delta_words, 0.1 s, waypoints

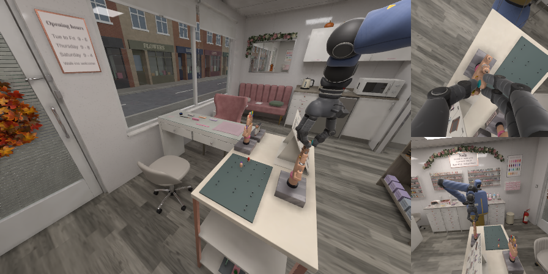R 429 280 484, 0 100 -1, -100 0 9, 8, tips 0 -15 176, 15 16 178, -15 14 178. Camera 1413, 0 47 88, 100 0 0

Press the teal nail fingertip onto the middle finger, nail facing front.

R right 0 tipaway 0 close 8t500505498i500495499m500496499
